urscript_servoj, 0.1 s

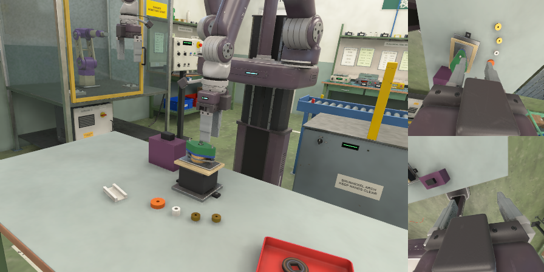R joints 36 4 29 107 -1 40 -36, 324 -384 369, 0 -1 -100, 0 -100 1, 94. L joints -10 31 36 91 2 21 110, 430 119 206, 1 -1 -100, 98 20 1, 46. Torso joints 879. Base. Camera 1006 547 438, -75 -58 -31, -63 77 7
servoj([0.6305, 0.0614, 0.5025, 1.8693, -0.0101, 0.7034, -0.6228]) # right
rq_move(0) # right
servoj([-0.1781, 0.5434, 0.6251, 1.5962, 0.0270, 0.3669, 1.9273]) # left
rq_move(130) # left
set_torso([0.879])
set_base([0.000, 0.000, 0.0000])

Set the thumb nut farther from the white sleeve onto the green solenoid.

servoj([0.6313, 0.0597, 0.5026, 1.8709, -0.0109, 0.7028, -0.6230]) # right
servoj([-0.0747, 0.6500, 0.6043, 1.4971, -0.0010, 0.3794, 1.9362]) # left
set_base([0.000, 0.000, 0.0002])
